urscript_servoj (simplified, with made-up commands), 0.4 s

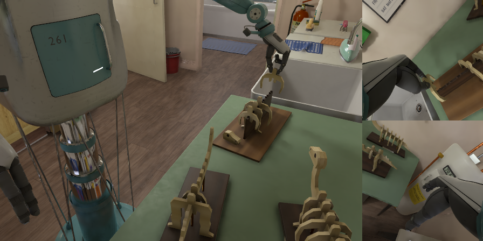R joints 10 42 0 133 36 -94 27, 401 -315 1098, 0 0 -100, 100 0 0, 96, tips 15 -12 123, 21 106 124, 4 106 125. L joints 62 83 -80 72 99 -33 -9, 445 619 1038, 0 0 -100, -99 -12 0, 2, tips 15 -35 124, 16 -60 125, 6 -44 67. Torso joints 458. Base. Camera 825 -382 1446, -55 64 -53, 76 65 0
right: servoj([0.1682, 0.7374, -0.0014, 2.3196, 0.6259, -1.6476, 0.4771])
right: rq_move(0)
right: set_thumb([0.015, -0.012, 0.123])
right: set_index([0.021, 0.106, 0.124])
right: set_middle([0.004, 0.106, 0.125])
left: servoj([1.0801, 1.4532, -1.4050, 1.2540, 1.7261, -0.5685, -0.1565])
left: rq_move(249)
left: set_thumb([0.015, -0.035, 0.124])
left: set_index([0.016, -0.060, 0.125])
left: set_middle([0.006, -0.044, 0.067])
set_torso([0.458])
set_base([0.000, 0.000, 0.0000])

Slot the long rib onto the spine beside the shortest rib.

left: servoj([1.1776, 1.4414, -1.3451, 1.5300, 1.2984, -0.7489, 0.3651])
left: rq_move(255)
left: set_thumb([0.016, -0.047, 0.120])
left: set_index([0.018, -0.047, 0.121])
left: set_middle([0.006, -0.044, 0.063])
